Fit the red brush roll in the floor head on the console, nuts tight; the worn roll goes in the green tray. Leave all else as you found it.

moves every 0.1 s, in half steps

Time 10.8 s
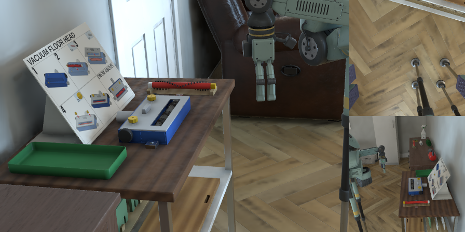C522 R548628605500600500502500600120e634586585

hold
Re495510494
Re489528485
hold
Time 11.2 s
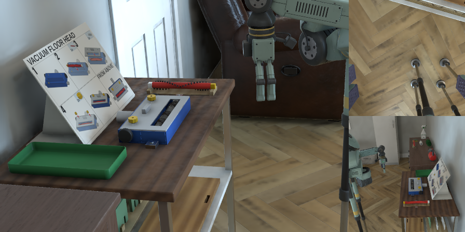C522 R548628605500600500502500600120e633589584

hold
hold
hold
B501502498
B502508495
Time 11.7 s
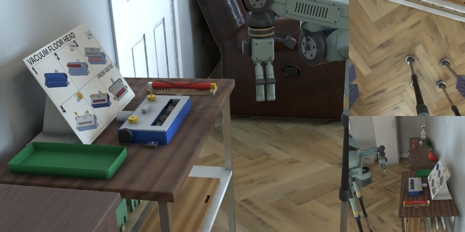C522 R547628605500600500503500600120e632590583

B504515491
B507521487
B509526482
B510531479
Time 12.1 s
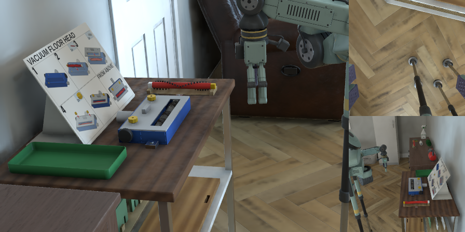C522 R541628601500600500507500600120e626590576

B511535477
B512538475
B513540473
B513541473
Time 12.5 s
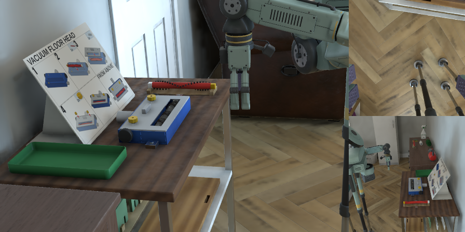C522 R531628593500600500515500599120e614590563

B513541473
B513540474
B513537476
B511534478
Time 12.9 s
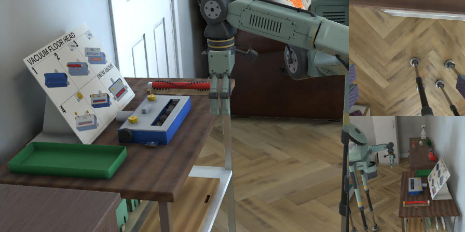C522 R520628586500600500522500598120e600590549

B509529481
B508525483
B506519487
B504512491
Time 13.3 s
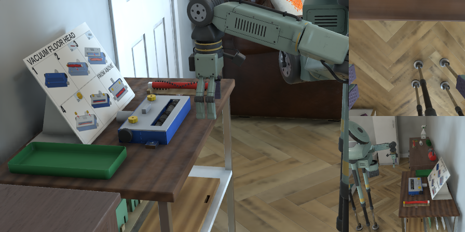C522 R513628583500600500527500596120e590590542

B502506496
hold
hold
hold
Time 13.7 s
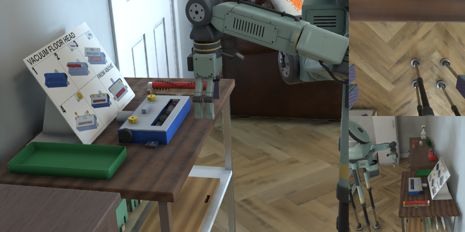C522 R513628583500600500527500596120e589590541

hold
hold
R488504513500522500460e491480505
R475506526500546500460e470478504
R463510539500568500460e439504494
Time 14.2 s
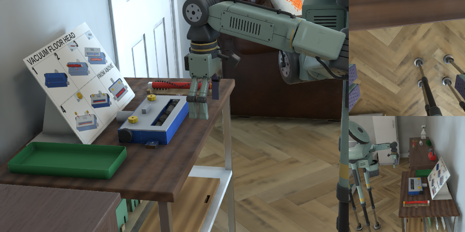C522 R510628586500600500543500590115e586587541

R455514548500582500460e414524490
R449514554500590500460e409516496
R449514554500590500460e422494506
R450514551501592502460e421502511
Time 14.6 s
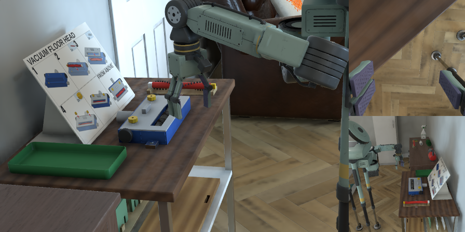C522 R500631596501600500588499547081e568589541

R450514551501592502465e415520511
R448514552501592502500e421506517
R449514554500592500500e427496522
R452512551501590502500e426510524
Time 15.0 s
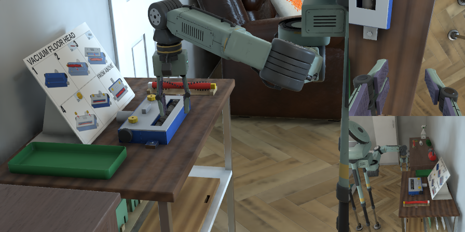C522 R489634608501600500598499479046e550591544

R451514553501592502500e421528524
R450514551501590502500e432504530
R449514554500592500500e436494535
R450512551501592502500e435506538
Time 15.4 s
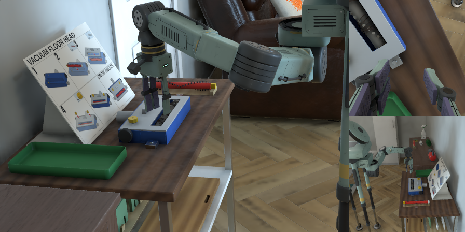C522 R479637618501600500569499427046e534593551

R450514551501590502500e434524536
R448514552501590502500e434526540
R450514551501590502500e447500542
R450514551501592502500e452492545
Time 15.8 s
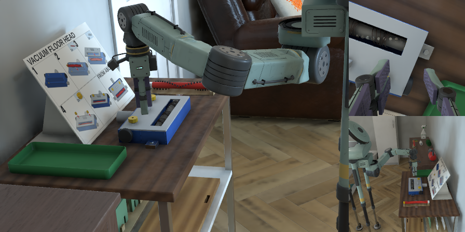C522 R467641631501600500499500400046e521596560

R453512548501588502500e452506545
R462510541501570502500e458516538
R474506528501550502500e474512524
R486502514501528502500
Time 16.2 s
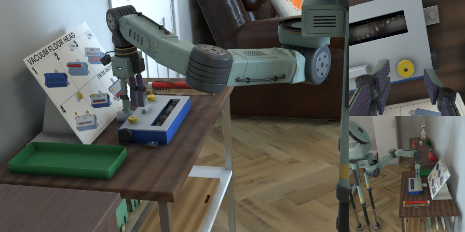C522 R459643640500600500448500414046e512598568

hold
hold
hold
R500522500500500500500
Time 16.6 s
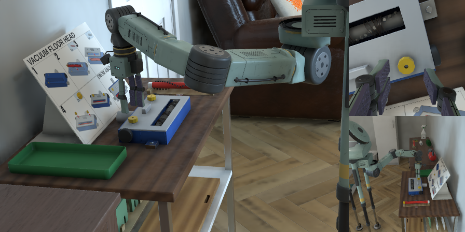C522 R458643640500600500445500416046e511598569

R500542500500502500500
R499546498
R499532498
R502518499
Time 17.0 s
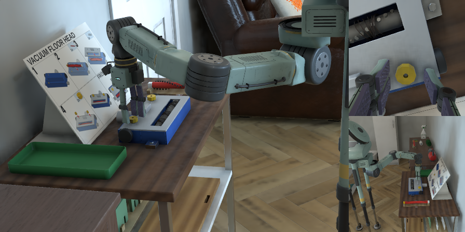C522 R458651640500600500444500417046e511603568

hold
R500500500
R500500500500500500460
R500500500500500500460
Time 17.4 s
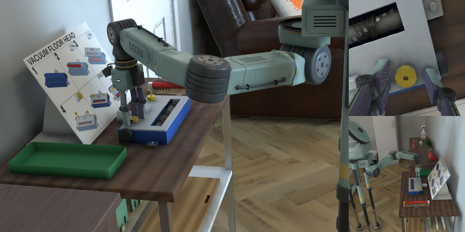C522 R458652640500600500444500417044e511603567

R500500500500500500460
R500500500500500500460
hold
hold
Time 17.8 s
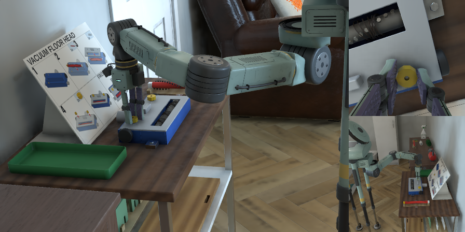C522 R458652640500600500444500417026e511603568

hold
hold
hold
hold
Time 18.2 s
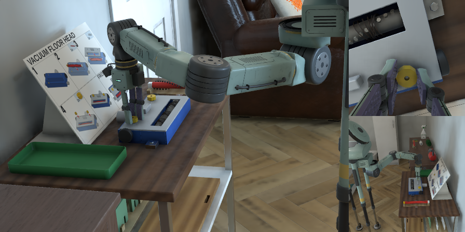C522 R458652640500600500444500417026e511603568

R499500498500454500500e503484501
R497500499500408500500
R497500499500386500500e506474500
R499500498500386500500
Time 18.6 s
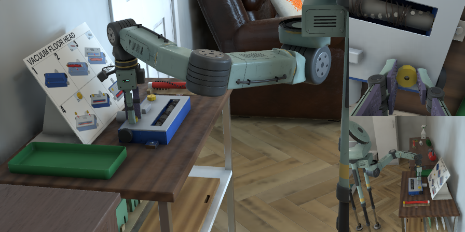C522 R458652640500600500505500400025e512600568

R500500500498388501500e503478503
R500500500498386501500
R498500501500388500500e504474505
R497500499500388500500
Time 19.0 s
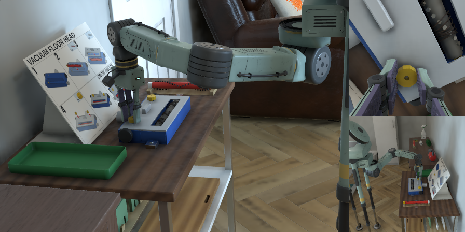C522 R458652640500600500577500437025e513595568

R497500499500386500500e508470504
R497500499500386500500
R498500501500388500500e506470506
R498500501500386500500
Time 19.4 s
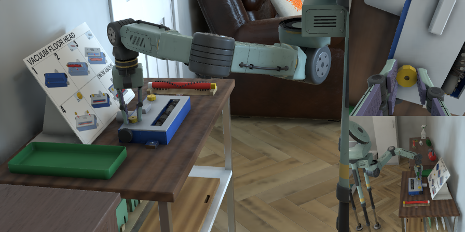C522 R458652640500600500599500516025e514590569

R497500499500386500500e499498503
R497500499500388500500
R497500499500388500500
R497500499500388500500e498504501
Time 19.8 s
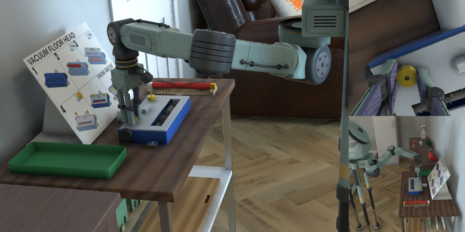C522 R458652640500600500554500584025e515588569

R497500499500388500500
R497500499500388500500e499504498
R497500499500388500500e497506499
R497500499500386500500
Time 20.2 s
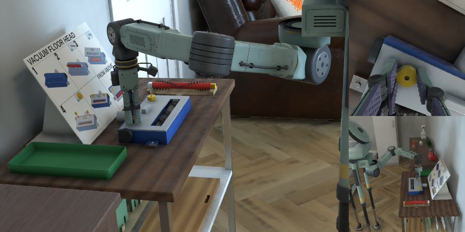C522 R458652640500600500474500596025e514589569

R497500499500388500500e502498499
R499500498500388500500e499506498
R499500498500386500500
R499500498500396500500e499506498
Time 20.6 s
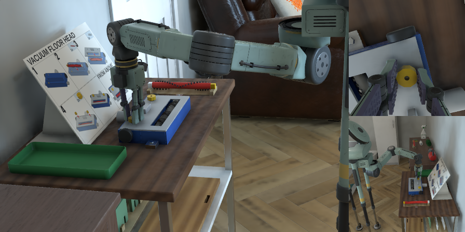C522 R458652640500600500411500546025e514588569

R499500498500434500500
R499500498500476500511e499510496
hold
hold
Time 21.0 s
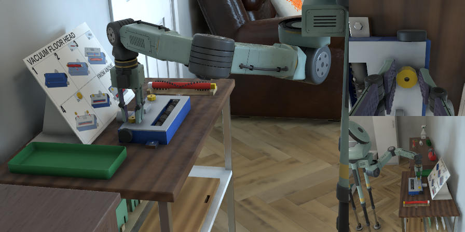C522 R458652639500600500404500527034e514590568

hold
R501500502500508500500
R498500501500546500500
R498500501500588500500
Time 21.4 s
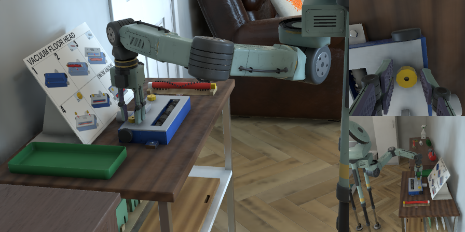C522 R458652640500600500413500549036e514592568

R500500500500608500500e493524498
R501500502500612500500
R500500500498614501500e494520500
R498500501500612500500
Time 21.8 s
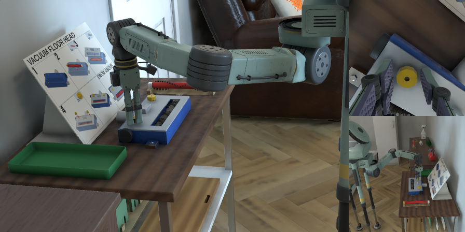C522 R458652640500600500478500598036e512597568

R500500500500612500500e496518499
R500500500500610500500
R503500501500612500500e496520499
R501500502500614500500
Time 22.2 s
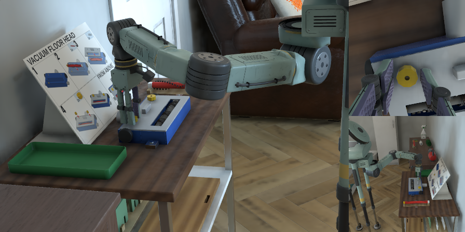C522 R458652640500600500558500582036e511602568

R500500500498612501500e496514501
R500500500498612501500
R502500499500612500500e499512498
R502502499500612500500
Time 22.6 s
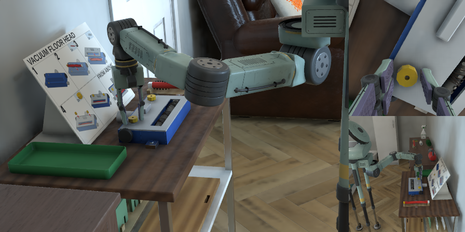C522 R458652640500600500599500512036e511605568

R500500500500612500500e496516501
R500500500500614500500e495512504
R500500500500612500500e504484499
R499500498500612500500e504482499
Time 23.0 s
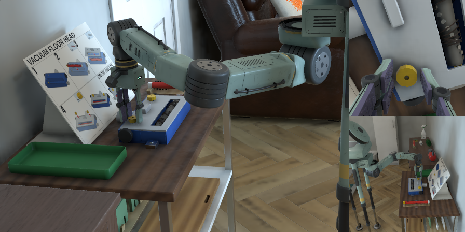C522 R458652640500600500576500435036e511606568

R499500498500612500500e499496503
R499500498500614500500
R500500500500612500500e499514498
R500500500500610500500e497502503
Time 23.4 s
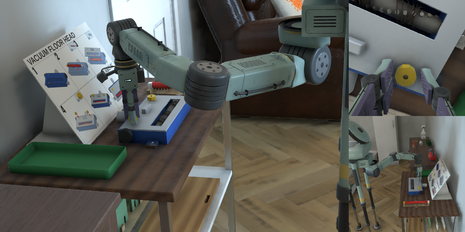C522 R458651640500600500512500401036e510607568

R500500500498612501500e504482499
R498500501500606500500e504484499
R498500501500566500500
hold
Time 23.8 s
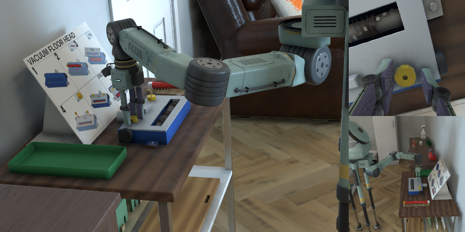C522 R458652640500600500444500417036e511605568

R500500500
R500500500500500500464
R500500500
hold
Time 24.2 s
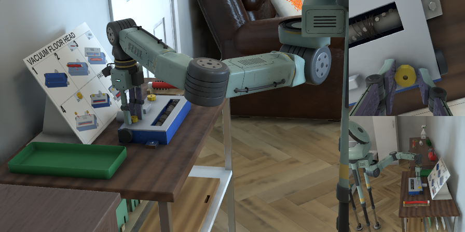C522 R458652640500600500444500417027e510605568

hold
hold
hold
hold
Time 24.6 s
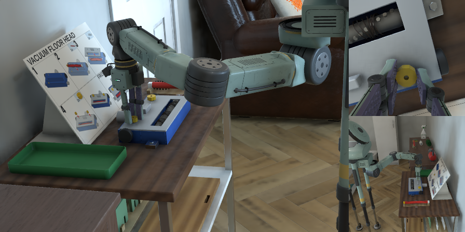C522 R458652640500600500444500417025e510605568

hold
hold
hold
R499500498501454502500
R499500498501406502500e504486499
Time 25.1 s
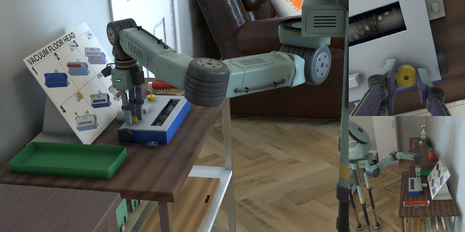C522 R458652640500600500455500411025e511605568

R499500498500388500500
R499500498500388500500e504478501
R499500498500386500500
R499500498500386500500e504478501
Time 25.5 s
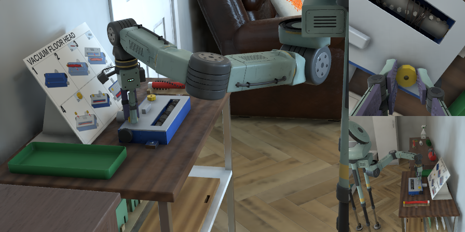C522 R458652640500600500536500407025e512601568

R499500498500386500500
R499500498500386500500e506476500
R497500499500386500500
R498500501500386500500e507472502
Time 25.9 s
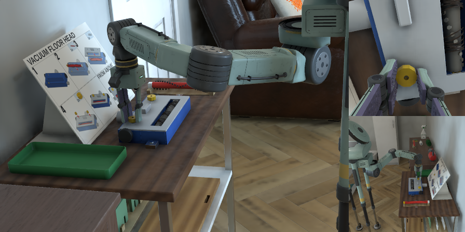C522 R458652640500600500593500464025e512597568

R497500499500386500500
R497500499500386500500e508470504
R497500499500384500500
R497500499500386500500e506470506
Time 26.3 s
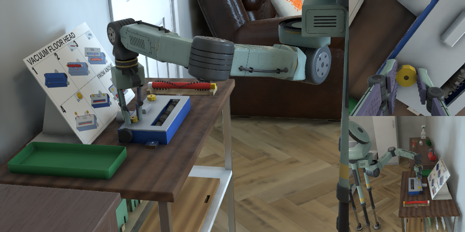C522 R458652640500600500589500546025e514591568

R497500499500388500500
R497500499500386500500e500498500
R497500499500386500500
R497500499500384500500
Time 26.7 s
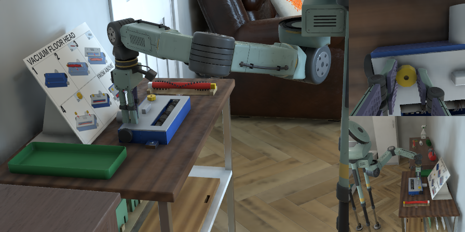C522 R458652640500600500527500596025e514589569

R497500499500384500500e500502500
R497498499500386500500
R497498499500386500500e498504501
R497498499500388500500e497506499
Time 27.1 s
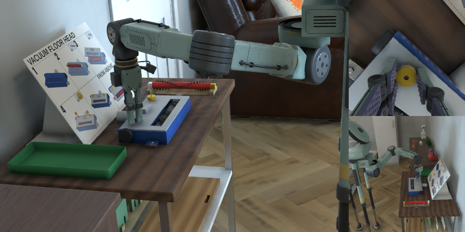C522 R458652640500600500446500584025e514589569

R497498499500386500500
R499498498500394500500
R499498498498434501500e502498499
R499498498498472501511
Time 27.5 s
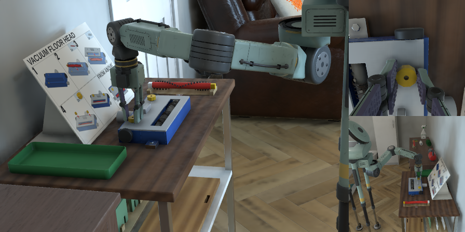C522 R458651640500600500405500530025e514588569

hold
R499500498500500500500
hold
R500500500500508500500
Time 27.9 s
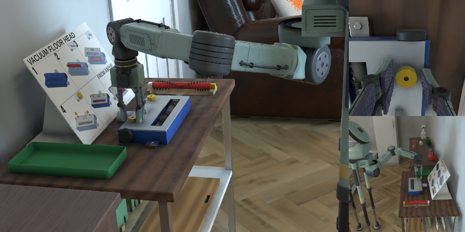C522 R458651640500600500404500527036e514589569

R501500502500546500500
R501500502500588500500e494522496
R501500502500608500500
R500500500500614500500e493524498
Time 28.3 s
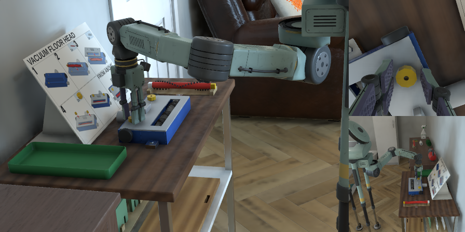C522 R458651640500600500432500573036e513593568

R500500500500612500500
R500500500498612501500e495522498
R500500500498612501500
R502500499500614500500e496520499
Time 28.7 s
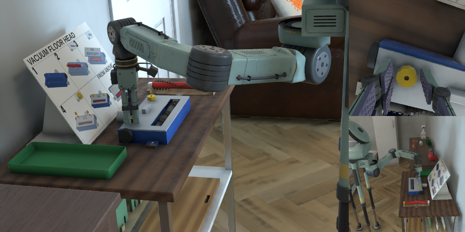C522 R458651640499600500510500600036e512598568

R500500500500610500500
R502500499500610500500e496520499
R502500499497614499500
R499500498498614501500e497516499
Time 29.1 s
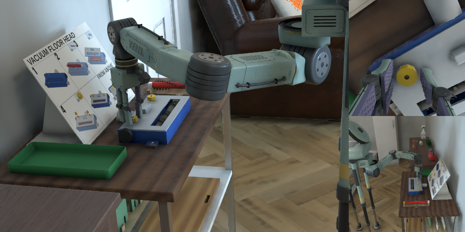C522 R458651640500600500580500560036e511603568

R500500500500614500500
R500500500500612500500e496514501
R500500500500610500500
R500500500498612501500e495512504
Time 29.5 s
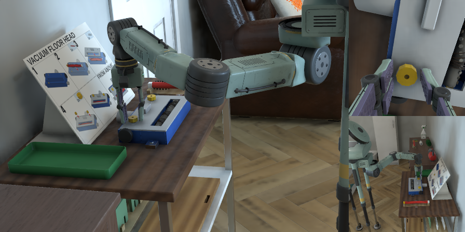C522 R458651640500600500598500481036e511606568

R500500500498614501500e500500500
R500500500500614500500e503480501
R499500498500612500500e504486499
R497500499500612500500
